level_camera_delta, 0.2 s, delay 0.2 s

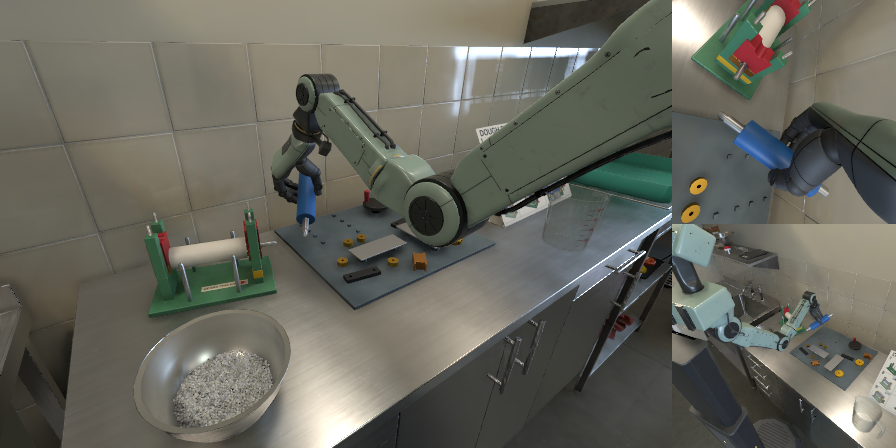R -82 296 773, 30 85 43, -95 30 8, 40, tips 21 27 149, 27 86 150, 5 85 149, -16 84 146. Base. Camera 448, -1 45 89, 100 2 0

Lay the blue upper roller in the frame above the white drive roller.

R447456466514453477485t499531491i500481495m500491497r500495499 B500500500
